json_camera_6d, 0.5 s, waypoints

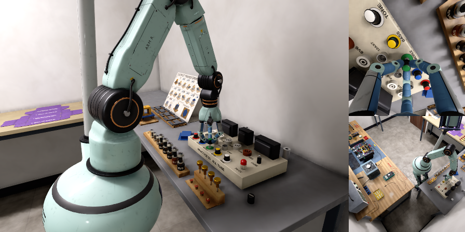R 151 99 888, 5 94 33, -78 -17 60, 15, tips 0 -16 146, 12 7 146, -15 8 146. Base. Camera 493, -5 -94 -33
{"arm": {"position": [0.151, 0.099, 0.888], "rotation": [-0.626, 0.289, -0.724, -0.778, -0.169, 0.605], "gripper": 0.015, "thumb": [0.000, -0.016, 0.146], "index": [0.012, 0.007, 0.146], "middle": [-0.015, 0.008, 0.146]}, "base": [0.000, 0.000, 0.000]}

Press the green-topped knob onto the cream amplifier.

{"arm": {"position": [0.149, 0.106, 0.892], "rotation": [-0.626, 0.289, -0.725, -0.778, -0.169, 0.605], "gripper": 0.000, "thumb": [0.000, 0.000, 0.138], "index": [-0.006, -0.004, 0.134], "middle": [0.004, -0.004, 0.134]}, "base": [0.000, 0.000, 0.000]}
